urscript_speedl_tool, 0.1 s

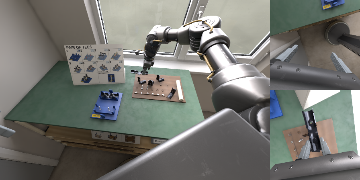R 66 536 619, -20 98 4, 13 -1 99, 32. L -420 320 135, 0 100 0, 82 0 -57, 110. Base. Camera 654, 0 77 63, 100 0 0

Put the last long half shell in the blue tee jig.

speedl(in_tool([0.147, -0.225, 0.014, 0.00, 0.00, 0.00]), a=5) # right
rq_move(198) # right
speedl(in_tool([0.000, 0.000, 0.000, 0.00, 0.00, 0.00]), a=5) # left
rq_move(0) # left
set_base([0.000, 0.000, 0.00])
